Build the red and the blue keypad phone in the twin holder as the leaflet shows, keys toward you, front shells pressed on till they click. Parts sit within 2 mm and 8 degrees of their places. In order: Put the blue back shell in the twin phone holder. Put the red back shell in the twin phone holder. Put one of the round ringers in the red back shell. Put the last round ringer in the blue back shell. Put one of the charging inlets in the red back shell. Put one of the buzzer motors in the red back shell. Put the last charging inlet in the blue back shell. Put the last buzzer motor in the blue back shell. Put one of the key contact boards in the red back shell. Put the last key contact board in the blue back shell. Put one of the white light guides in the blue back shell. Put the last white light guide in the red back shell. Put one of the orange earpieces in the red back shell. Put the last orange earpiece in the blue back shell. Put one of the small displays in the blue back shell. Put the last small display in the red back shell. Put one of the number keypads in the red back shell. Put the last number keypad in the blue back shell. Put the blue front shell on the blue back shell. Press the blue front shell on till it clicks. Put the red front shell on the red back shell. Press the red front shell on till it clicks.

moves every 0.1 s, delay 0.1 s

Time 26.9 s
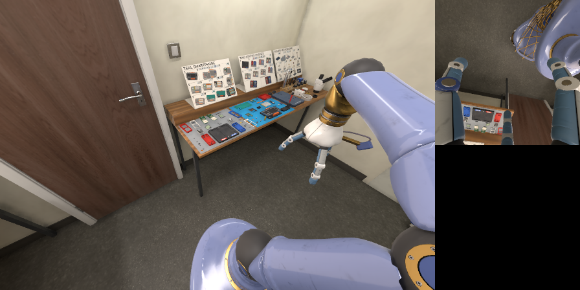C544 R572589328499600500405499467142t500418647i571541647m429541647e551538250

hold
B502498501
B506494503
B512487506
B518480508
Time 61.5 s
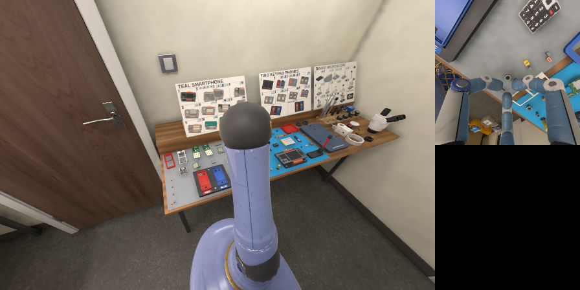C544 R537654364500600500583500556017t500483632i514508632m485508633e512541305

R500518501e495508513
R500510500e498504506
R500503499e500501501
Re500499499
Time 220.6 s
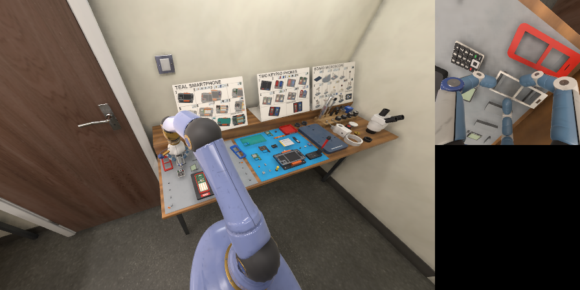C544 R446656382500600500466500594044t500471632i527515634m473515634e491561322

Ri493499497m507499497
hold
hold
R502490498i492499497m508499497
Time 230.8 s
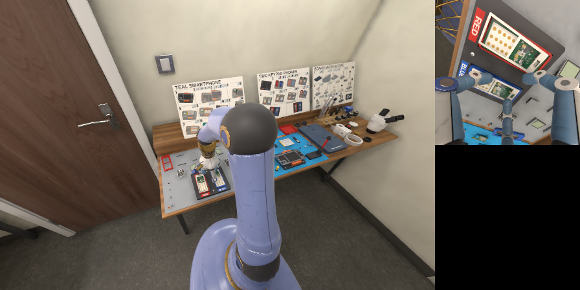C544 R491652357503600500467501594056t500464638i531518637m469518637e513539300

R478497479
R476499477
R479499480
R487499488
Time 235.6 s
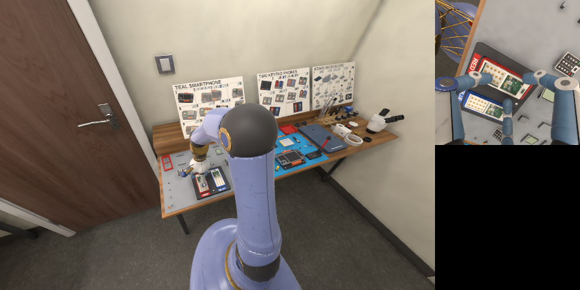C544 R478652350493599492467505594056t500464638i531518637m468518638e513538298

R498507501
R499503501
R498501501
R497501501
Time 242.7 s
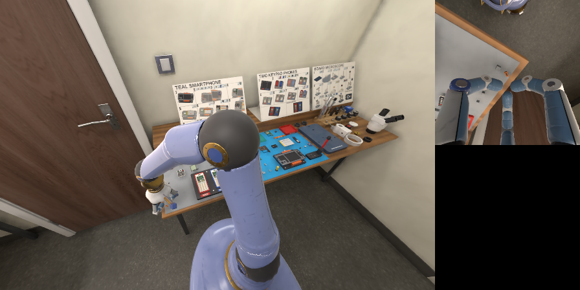C544 R441653320492600505409495459014t500483632i512507632m489507632e505539294

R501499499499470495500t500502501
R501499499498470495500
R501499499498472496500
R501499499499476497500
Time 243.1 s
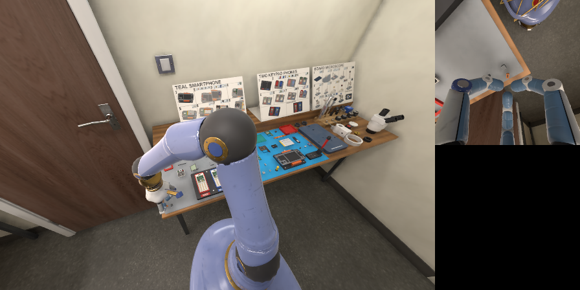C544 R442652320498600502435500424014t500484633i513508632m487507632e504540298

R500499500499486499500
hold
hold
hold
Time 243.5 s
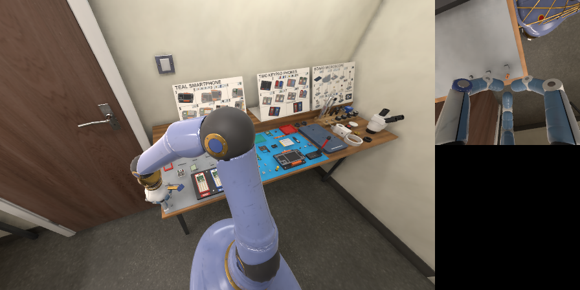C544 R442652320500600500454500411015t500484633i513508632m487508633e504541300

R500510499500491500500
R500519498500483500500
R500523499500486500500
R501520499500494500500
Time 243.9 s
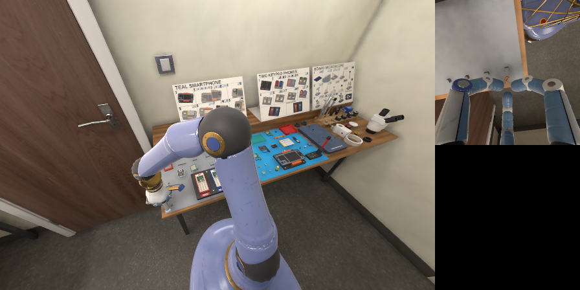C544 R442656319500600500465500406015t500484633i513508632m487508633e503542302

R501512500
hold
hold
R500500501500500500500t500505500i496497500m504498500
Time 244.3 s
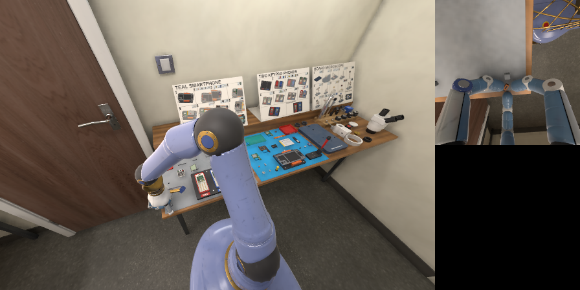C544 R442661319500600500470500405014t500485632i513508632m487508633e501544305

hold
R500499501t500502500i498499500m502499500
R500498501t500502499i497498498m503498498
R500495500t500503498i495497497m505497497
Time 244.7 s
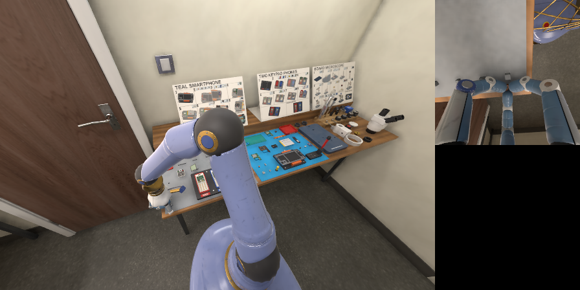C544 R442661319500600500470500404007t500489632i510506632m490506633e501544305

R500491500
R500487500t500499501i501500501m500500501
R500486500t500499502
R500491500
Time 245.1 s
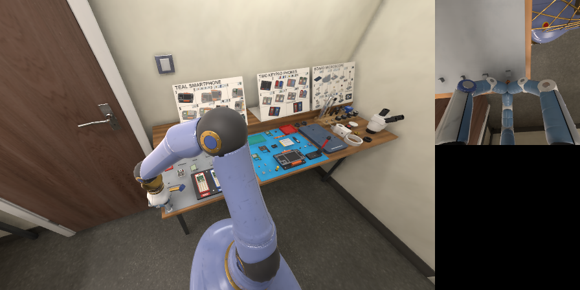C544 R442658319500600500470500404001t500491631i507504631m493504631e502543303

hold
hold
hold
R500493500t500494500i505503501m495503501
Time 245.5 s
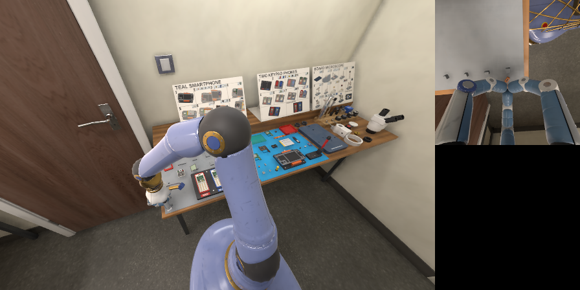C544 R442656319500600500470500404003t500490633i509505632m492505632e503542302

R500487500
R500489500
Rm498501500
Ri500501500
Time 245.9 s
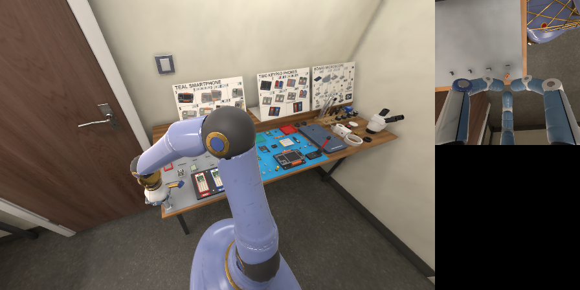C544 R442652319500600500470500404014t500485633i513507633m487507633e505541301

hold
R500502500
R501510499
R501519499
R501522499
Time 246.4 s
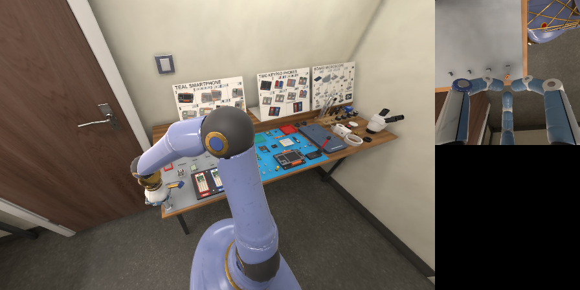C544 R442654319500600500470500405015t500484633i513508633m487508633e504541302

R500519499
R500511500
hold
hold
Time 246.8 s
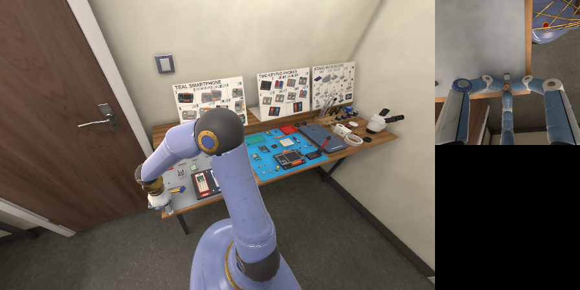C544 R443661319500600500470500405015t500485633i513508633m487508633e501544305

R501500501t500503500i497498500m503499500
Rt500501500i498499499m502499499
Rt500503498i496497497m504497497
R500498500t500503498i496497497m504497497
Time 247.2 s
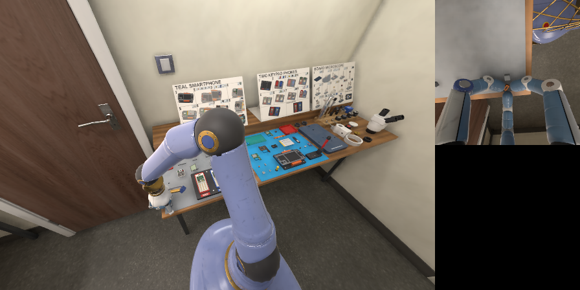C544 R443661319500600500470500405011t500486633i512507633m488507633e501544305

R500494500
R500490500m503499499
R500487500t500500502i501501503m499501503
R500487500t500499502i501501502m499501502
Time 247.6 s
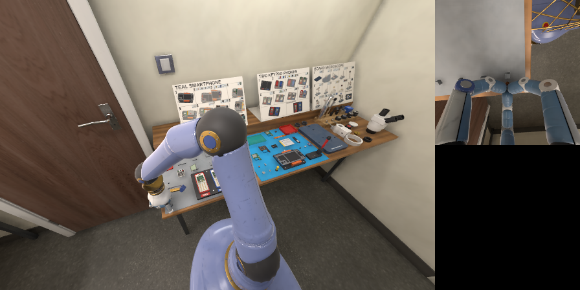C544 R443659319500600500470500404003t500489631i508504630m492504630e502543304

R500491500t500501499i498499499m502499499
R500497500t500501500i499500500m501500500
Rt500502499i497498499m503498499
Rt500502499i497498498m503498498
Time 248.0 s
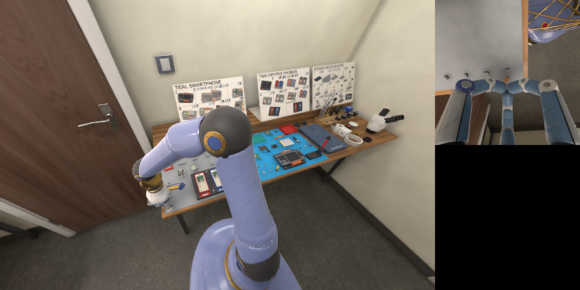C544 R443656319500600500470500405003t500490631i508504631m493504631e504542302

R500499500t500496501i504502501m495503501
R500493500t500494501i506504501m494504501
R500487500m494504502
R500489500
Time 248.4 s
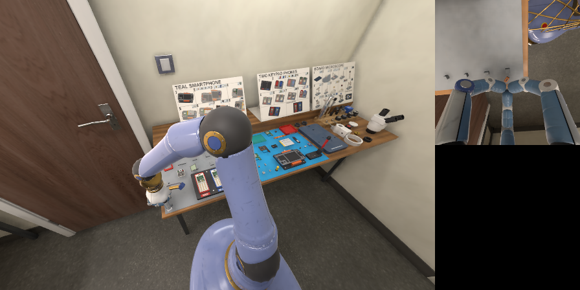C544 R443655319500600500470500404008t500487632i510505632m490506632e504542302

hold
hold
hold
R500511500500508500500
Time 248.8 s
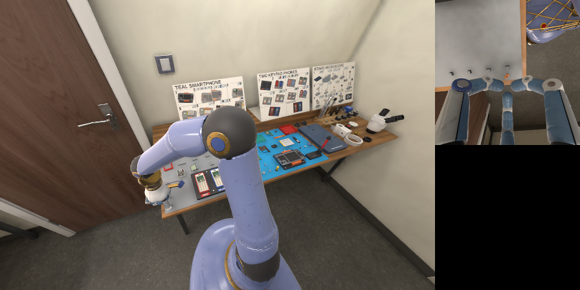C544 R443652319500600500470500404015t500484632i513508632m487508633e505541300

R500521500500515500500
R500522499500512500500
R501518499
R501511500
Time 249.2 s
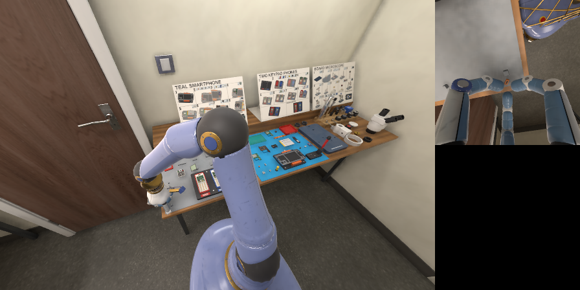C544 R443659319500600499457500410015t500484632i513508632m487508633e502543303

hold
hold
Rt500503500i498499500m502499500
Rt500505500i496498500m504498500
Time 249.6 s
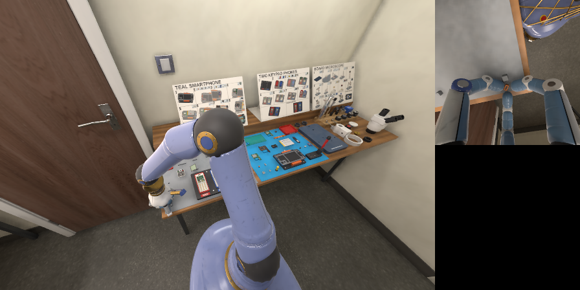C544 R443662319500600500456500410015t500485632i513508632m487508633e501544304

hold
Rt500501500i498499499m502499499
Rt500503498i496497497m505497497
Ri496497497
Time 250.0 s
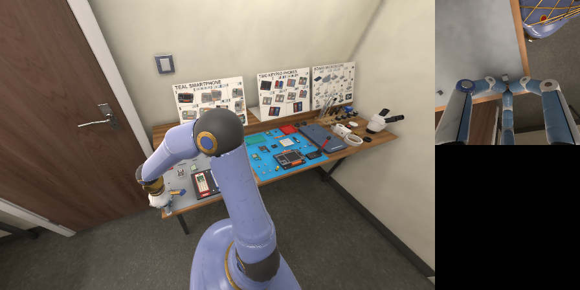C544 R443661319500600500456500410006t500489632i510506632m490506632e501544304

hold
hold
hold
hold
R500499500
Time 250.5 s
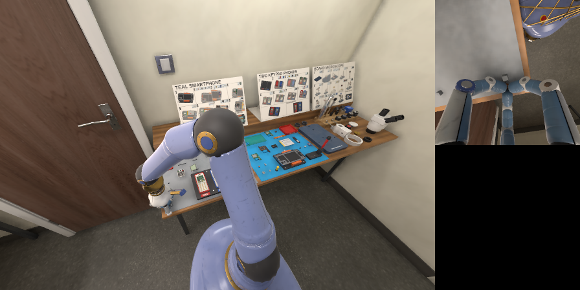C544 R443661319500600500456500410005t500489632i509505632m491505632e501544304

R500495500
R500490500
R500487500
R500486500
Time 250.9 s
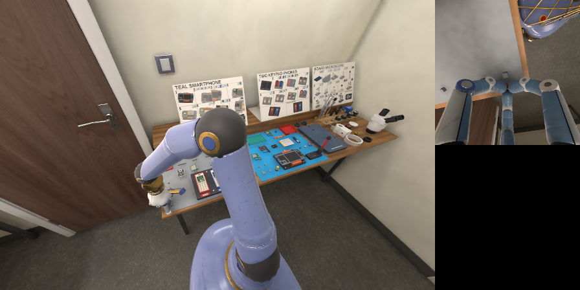C544 R443659319500600500457500410005t500489632i509505632m491505632e502543303

R500491500500501500500
R500497500
hold
hold
